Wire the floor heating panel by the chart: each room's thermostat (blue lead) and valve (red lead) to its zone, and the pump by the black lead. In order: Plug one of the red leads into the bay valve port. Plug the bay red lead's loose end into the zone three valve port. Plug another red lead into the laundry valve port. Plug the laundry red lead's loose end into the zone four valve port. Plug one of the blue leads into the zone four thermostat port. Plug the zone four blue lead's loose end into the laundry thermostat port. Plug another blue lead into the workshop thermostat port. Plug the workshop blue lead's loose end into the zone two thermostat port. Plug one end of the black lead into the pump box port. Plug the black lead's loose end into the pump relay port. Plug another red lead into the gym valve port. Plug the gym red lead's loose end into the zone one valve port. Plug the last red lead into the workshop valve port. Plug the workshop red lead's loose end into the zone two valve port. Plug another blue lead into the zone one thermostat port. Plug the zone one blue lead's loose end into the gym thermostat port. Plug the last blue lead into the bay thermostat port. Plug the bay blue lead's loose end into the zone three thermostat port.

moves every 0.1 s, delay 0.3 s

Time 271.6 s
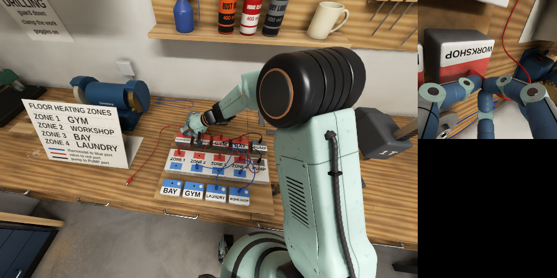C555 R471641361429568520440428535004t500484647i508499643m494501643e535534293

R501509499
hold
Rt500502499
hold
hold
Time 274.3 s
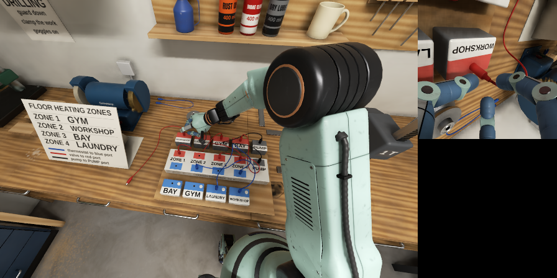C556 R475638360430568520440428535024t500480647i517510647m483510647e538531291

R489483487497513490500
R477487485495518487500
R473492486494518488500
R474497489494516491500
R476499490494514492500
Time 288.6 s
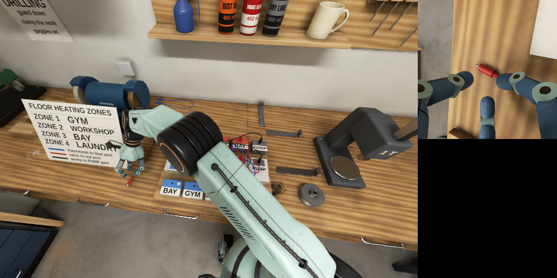C556 R413655312470585456548553570028t500473646i517510647m483510646e492563289

R499511498
R500507499
R500505500
hold
hold
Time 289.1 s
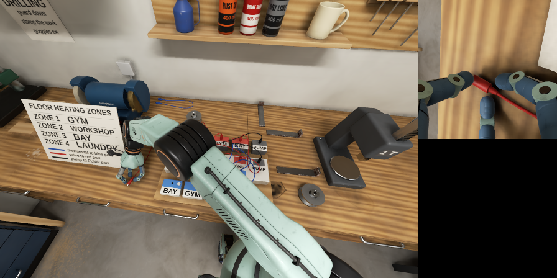C556 R411664310470585456548553570027t500473646i517509646m483509646e489568288

hold
Ri486494495m514494495
Ri485494494m514494494
Ri489495495m511495495
Ri493497497m507497497
Ri492498497m508498497
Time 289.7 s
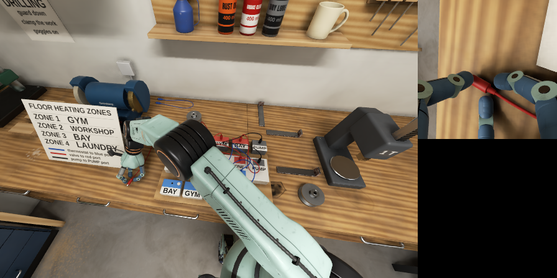C556 R411664310469585457548553570023t500473646i515507645m485507645e489569289

Ri491498496m509498496
Ri490498496m509498496
hold
hold
R500494500
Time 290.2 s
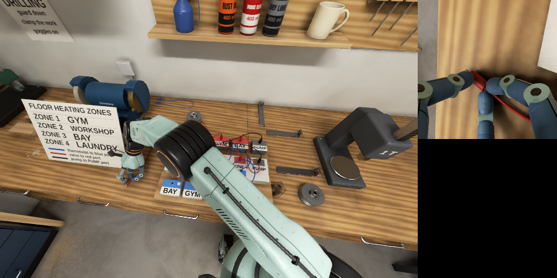C556 R411665309470585456548553570013t500474646i508503643m492502643e489569289

R500488500
R500481500
R500478499
R500484499
hold
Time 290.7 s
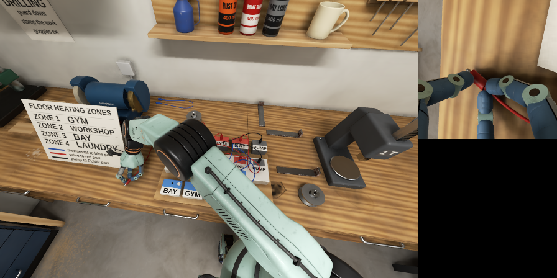C556 R411662310469585457548553570012t500474646i508502644m492502643e489567288

hold
hold
Rt500506501
hold
hold
hold
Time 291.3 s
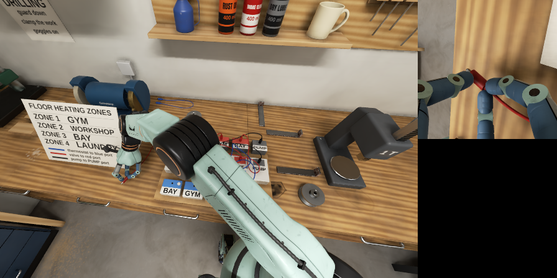C556 R411656309470585456548553570012t500473646i508502644m492502643e490563287

hold
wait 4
Rt500507499i485494489m516494489
Ri484493489
Ri486495490
Rt500508499
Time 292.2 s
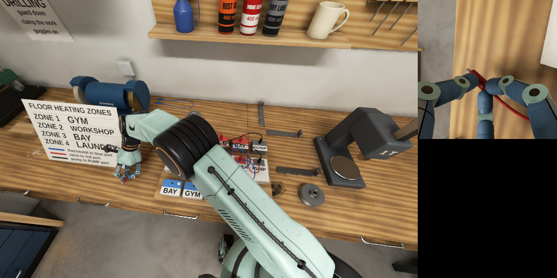C556 R411656309470585456548553570008t500479647i508502644m492502643e490563287

Rt500510498i486496491
Rt500513497
Rt500513495
hold
hold
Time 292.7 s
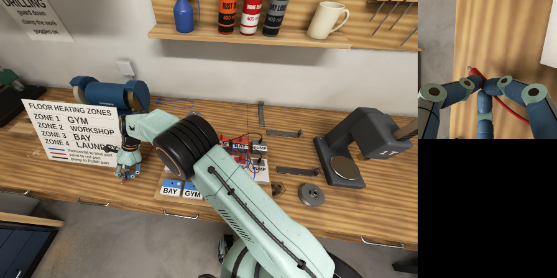C556 R411656309470585456548553570003t500485648i507501643m493501642e490563287

hold
hold
hold
hold
hold
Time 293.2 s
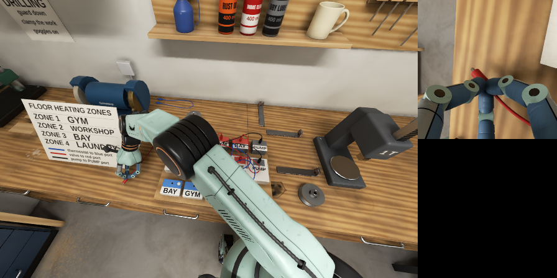C556 R411656309470585456548553570001t500490647i507502643m493502643e490563287

hold
R501497501501499500500
R503492501502497499500
R509486502504493498500
R516480504507489497500
R524474507511483497500
R530470508515478496500
R533469511519475496500
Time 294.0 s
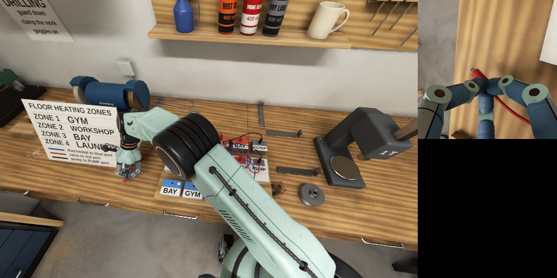C556 R413653310473587458545550574001t500490647i508502643m493502643e491561286

R534469514521473497500
R531470518522473498500
R529471520524474499500
R526473522524475501500
R525473523524474502500
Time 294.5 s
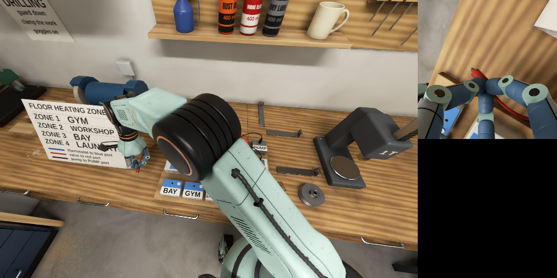C556 R429638316491597478513523596001t500490647i508502643m493502643e498544279

R526476522523475505500
R528478521522475507500
R534483517520476508500
R538489511516477509500
R537496505511481508500
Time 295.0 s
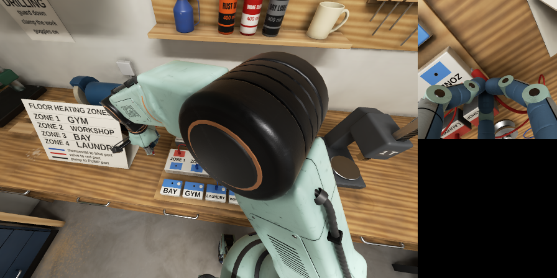C556 R444624329488598518467480592001t500490647i508502643m493502643e513525269

R532501502507486506500
R529503500506487505500
R530503499505488504500
R530504499504489504500
R530505499503489504500
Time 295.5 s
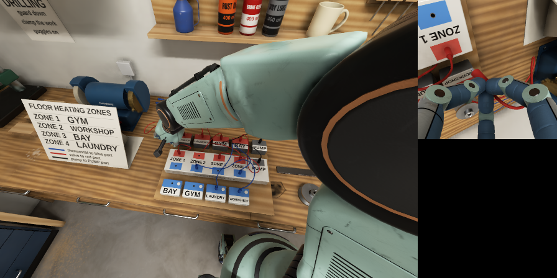C556 R461619334464587533442451565001t500490647i508502643m493502643e532514261

R528505498503489504500
R530508497503487505500
R535513498504485507500
R533518499504487507500
R524522499503490505500
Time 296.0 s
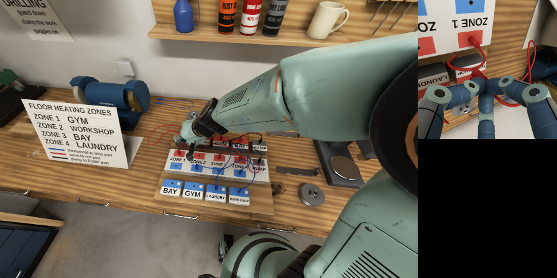C556 R477621333450581531435442548001t500490647i508502643m493502643e541511258

R514525499501493503500
R506524499
R501520499
R500513499
R500507500
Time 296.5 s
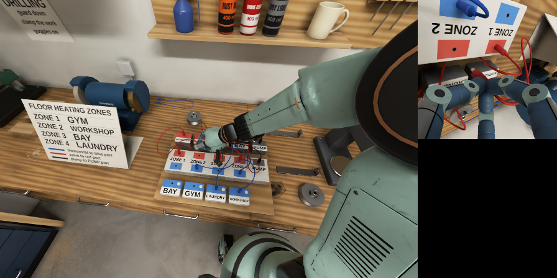C556 R491630332437574523433433531001t500490647i508502643m493502643e546514268

R500503500
hold
hold
hold
R500502500
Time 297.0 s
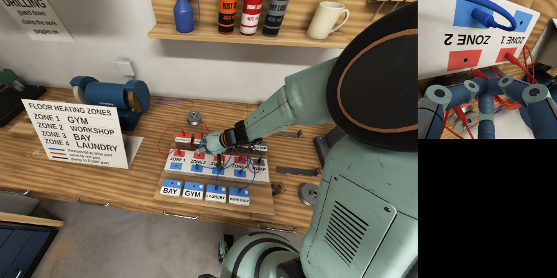C556 R491637332436574523433433531001t500490647i508502643m493502643e545517273

R500506500501500501500
R499509500
R500510500
R500508499
R500506499
R500505499
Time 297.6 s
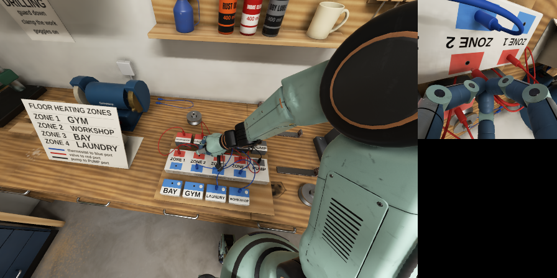C556 R491639332436573524434432530001t500490647i508502643m493502643e544518275

R500504500
Rt500493499
Rt500489499
Rt500489498
Rt500495500
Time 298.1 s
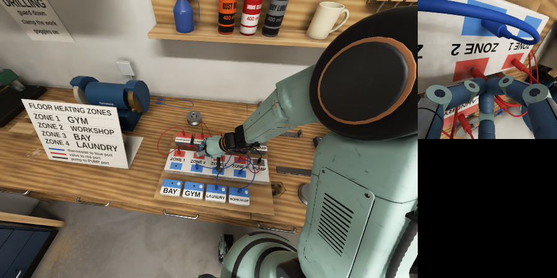C556 R491642332436573524434431530001t500490647i508502643m493503643e544520277

Rt500503501m515495490
R501503499t500506502i485496491
R501505499
R501506499
R501507500
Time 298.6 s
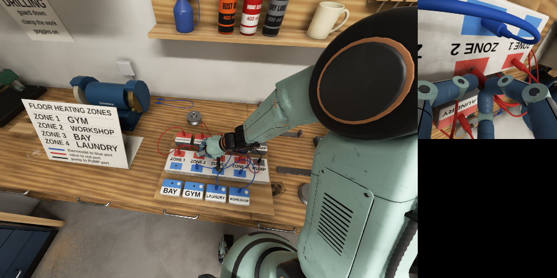C556 R491642332436573524434431530007t500481646i508501643m493501642e544520277

R501507500
R500507500
R500507499t500501500
hold
R500503500
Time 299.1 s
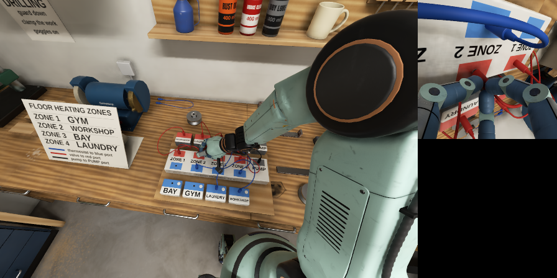C555 R491643332435572524434431530004t500486647i508502643m493503642e543521279

hold
hold
R500501500
R500499500
R501498500
R501497500
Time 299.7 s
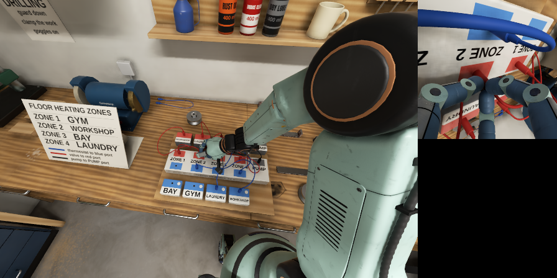C555 R491644332435572524434431530003t500486647i508502643m493503642e543521279

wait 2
Rt500501499
Rt500502498
Rt500495499i505508503m494508503
Rt500493500i513512505m487512506
Ri515514505m485514506
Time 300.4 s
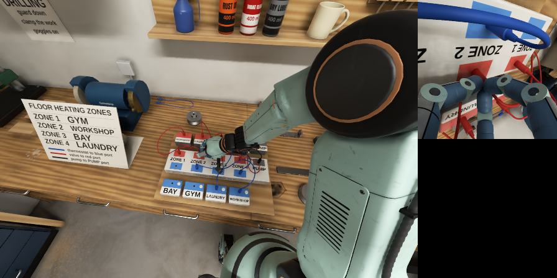C556 R491644332436573524434432530003t500486647i508500643m493500642e544521278

Rt500498500i510509503m491507503
Ri501502500m499500500
Ri497498499
hold
hold
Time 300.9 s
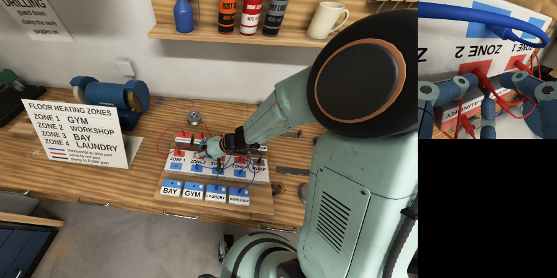C556 R491643332436573524434432530029t500479647i520513648m480513648e544521278

R502498499
R504494498
R508489497
R512485496
R515479495
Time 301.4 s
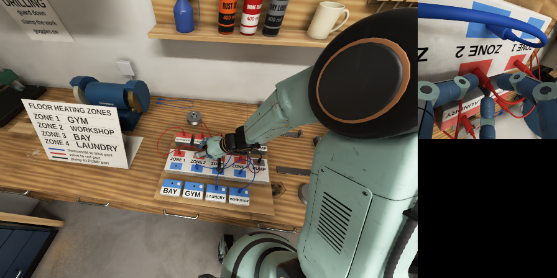C556 R492643331436573524434432530025t500480646i517511647m482510647e544520278

R517476494
R519475496499503500500
R519476501499506498500
R517479509498512495500
R515482516496518492500
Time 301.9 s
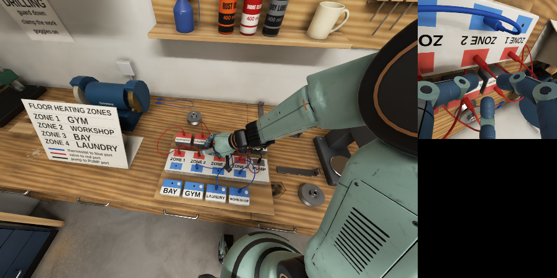C556 R500632329436573524434432531024t500480646i517510647m482510647e548515268

R512487520495521492500
R509491521495522493500
R507492523495522493500
R506493522495521494500
R505493522494521494500
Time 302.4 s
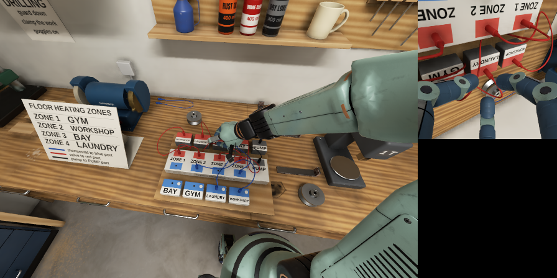C555 R509623336453581535439441554024t500480646i517510647m482510647e551509256

R505494521493520495500
R506494523493521495500
R509493529490527495500
R511491535487533495500
R513491539486536496500
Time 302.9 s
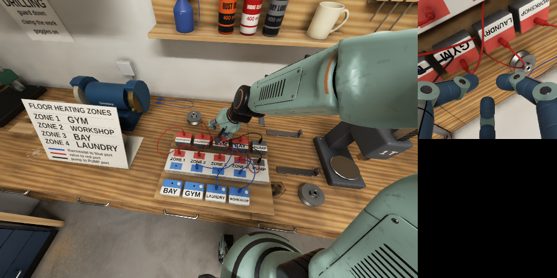C556 R513619347477589538460455580024t500480646i517510647m482510647e548510257

R513491539486536497500
R511492535487532499500
R509494528490526500500
R506495519493518501500
R504497512496511501500
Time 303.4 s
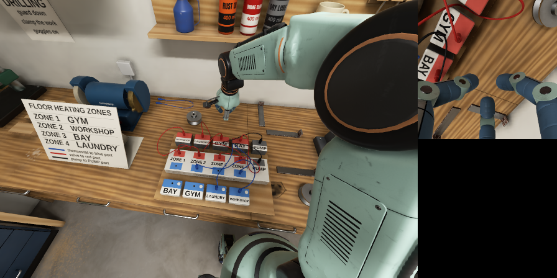C556 R520615366502598521513479597024t500480646i517510647m482510647e543518274

R502499506498506501500
hold
hold
R500500499
hold
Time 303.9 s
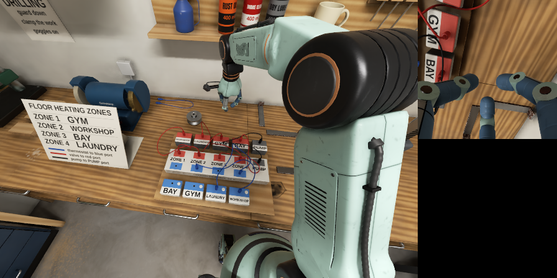C556 R523613373504599510538489592024t500480646i517510647m482510647e541527286

B500502500
B500505500
B500508500
B500512500
B500516500
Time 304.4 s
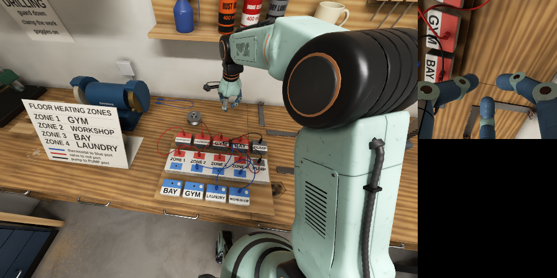C556 R523613373504599510537489592024t500480646i517510647m482510647e541527286

B500520500
B500523501
B500525501
B500528501
B501531500
